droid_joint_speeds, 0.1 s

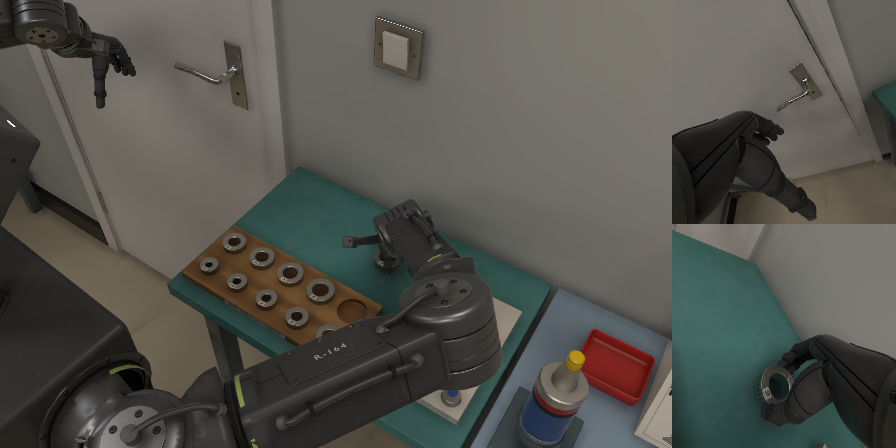R joints 98 33 -122 86 79 -28 30, 613 -117 20, 0 0 -100, 84 54 0, 46, tips 12 9 105, 20 67 106, 5 66 105, -8 34 55, -18 33 50. L joints 157 72 -138 121 80 -81 66, 461 350 266, -1 0 -100, -92 -40 1, 81, tips 13 10 103, 18 -89 104, 3 -90 105, -11 -90 102, -24 -88 86. Torso joints 694. Base. Camera -6 -483 846, 55 43 -72, 61 -79 0

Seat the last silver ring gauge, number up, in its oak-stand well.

[0.16, 0.05, -0.02, 0.20, -0.08, -0.18, 0.14, 0.64, 0.001, 0.020, 0.000, 0.000, -0.017, -0.002, 0.000, 0.000, 0.000, 0.000, 0.000, 0.000, 0.000, 0.000, 0.000, 0.01, 0.01, 0.00, 0.01, 0.00, -0.01, 0.00, 0.00, 0.000, 0.000, 0.000, 0.000, 0.000, 0.000, 0.000, 0.000, 0.000, 0.000, 0.000, 0.000, 0.000, 0.000, 0.000, 0.001, 0.000, 0.000, 0.00]
